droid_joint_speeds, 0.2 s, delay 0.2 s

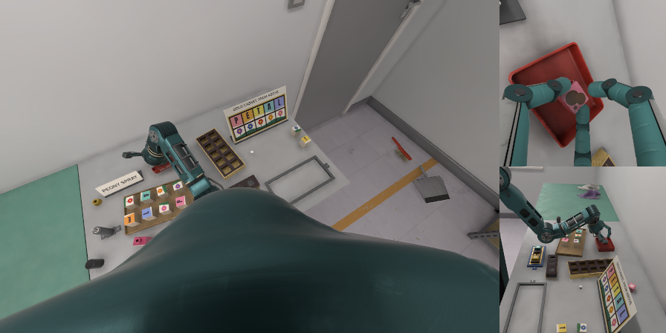R joints -29 28 93 36 -103 58, 527 329 59, 54 35 -76, 79 -51 33, 29, tips 0 -26 152, 14 8 149, -23 13 152. Torso joints 603. Base. Camera 92 -9 678, 45 -6 -89, -14 -99 0

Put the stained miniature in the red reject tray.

[0.00, -0.02, -0.05, -0.01, 0.05, -0.03, 0.90, 0.000, 0.000, 0.000, 0.000, 0.000, 0.000, 0.000, 0.000, 0.000, 0.000, 0.000, 0.000, 0.00]
